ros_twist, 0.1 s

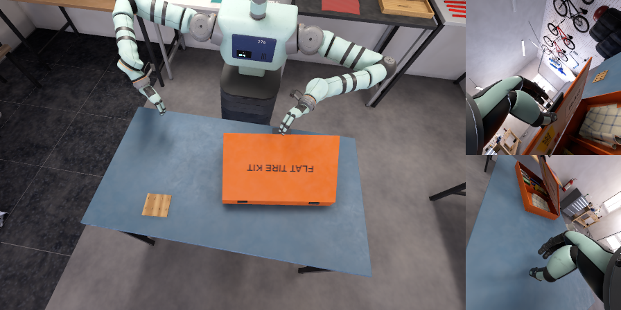R 421 -356 143, -1 0 -100, 64 76 0, 30, tips 12 18 105, 18 61 106, 4 61 105. L 495 165 218, 58 -32 -75, -65 37 -66, 29, tips 13 -19 105, 18 -60 105, 3 -60 106. Base. Camera 1000 49 879, -49 -7 -87, -17 99 2

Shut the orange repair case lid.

right_twist: {linear: {x: 0.000, y: 0.000, z: 0.000}, angular: {x: 0.00, y: 0.00, z: 0.00}}
right_gripper: {position: 0.030}
right_thumb: {thumb_x: 0.000, thumb_y: 0.000, thumb_z: 0.000}
right_index: {index_x: 0.000, index_y: 0.000, index_z: 0.000}
right_middle: {middle_x: 0.000, middle_y: 0.000, middle_z: 0.000}
left_twist: {linear: {x: -0.099, y: -0.017, z: -0.208}, angular: {x: -0.07, y: -0.07, z: -0.33}}
left_gripper: {position: 0.028}
left_thumb: {thumb_x: 0.000, thumb_y: 0.000, thumb_z: 0.000}
left_index: {index_x: 0.000, index_y: 0.000, index_z: 0.000}
left_middle: {middle_x: 0.000, middle_y: 0.000, middle_z: 0.000}
cmd_vel: {linear: {x: 0.000, y: 0.000}, angular: {z: 0.00}}
